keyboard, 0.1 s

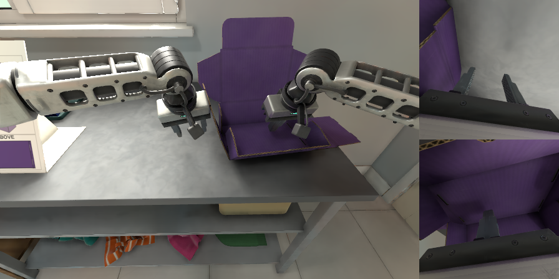R 182 307 424, -7 90 43, -99 0 -16, 0. L -50 299 400, 8 91 42, -98 15 -14, 58. Base. Head -9 40. Camera 353, 0 64 77, 100 0 0

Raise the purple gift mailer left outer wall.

R> d7 r20 w3 i3 e2 z15 L> a3 r5 s2 l6 z8
